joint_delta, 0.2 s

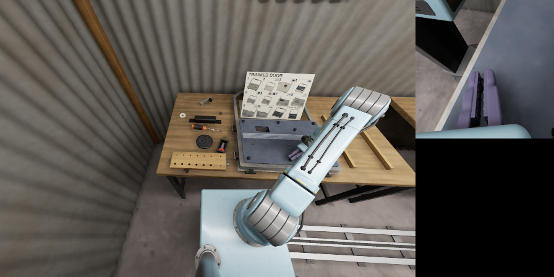R joints 44 58 -6 96 -18 107 -31, 347 -250 97, -41 78 -47, 89 46 0, 5. Torso joints 565. Base. Head 0 55. Camera 11 186 742, 57 0 -82, 0 -100 0

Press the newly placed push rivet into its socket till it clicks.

R499509499498509483503502 T498
